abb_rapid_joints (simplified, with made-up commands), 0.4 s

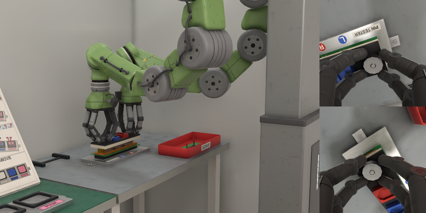R joints -16 1 33 79 120 147 -12, 484 -79 80, 0 0 -100, -86 51 0, 16, tips 19 -16 147, 18 16 147, -18 16 147, -18 -16 146. L joints -16 -9 53 63 129 136 35, 485 80 81, 0 -1 -100, 35 94 0, 17, tips 18 16 147, 18 -16 146, -18 -16 146, -18 16 147. Torso joints 753. Base. Camera -468 1256 407, 52 -84 -15, -85 -53 0
T_ROB_R: MoveAbsJ [-16.4,0.6,32.7,79.0,120.5,147.1,-12.5], v10, fine, tool0;
T_ROB_R: g_MoveTo 15.9;
T_ROB_R: Set_thumb [18.7,-15.8,146.6];
T_ROB_R: Set_index [18.4,16.1,146.6];
T_ROB_R: Set_middle [-18.4,16.4,146.6];
T_ROB_R: Set_ring [-18.4,-16.1,146.4];
T_ROB_L: MoveAbsJ [-16.1,-9.0,52.8,63.4,129.1,136.1,34.6], v10, fine, tool0;
T_ROB_L: g_MoveTo 16.6;
T_ROB_L: Set_thumb [18.3,16.4,146.6];
T_ROB_L: Set_index [18.4,-16.2,146.3];
T_ROB_L: Set_middle [-18.4,-16.2,146.4];
T_ROB_L: Set_ring [-18.4,15.9,146.8];
Set_torso [753.5];
Set_base [0.0,0.0,0.0];

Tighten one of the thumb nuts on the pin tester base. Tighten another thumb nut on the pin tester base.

T_ROB_R: MoveAbsJ [-16.6,-2.8,39.2,74.3,123.2,143.5,-62.5], v80, fine, tool0;
T_ROB_R: g_MoveTo 16.2;
T_ROB_R: Set_thumb [18.7,-15.4,147.0];
T_ROB_R: Set_index [18.4,16.2,147.0];
T_ROB_R: Set_middle [-18.4,16.7,146.6];
T_ROB_R: Set_ring [-18.4,-16.7,146.4];
T_ROB_L: MoveAbsJ [-16.1,-5.8,46.0,69.0,126.2,140.1,84.6], v80, fine, tool0;
T_ROB_L: Set_thumb [18.0,16.5,146.8];
T_ROB_L: Set_index [18.4,-16.4,146.4];
T_ROB_L: Set_middle [-18.4,-17.0,146.6];
T_ROB_L: Set_ring [-18.4,15.5,146.6];
Set_base [0.1,0.0,0.0];
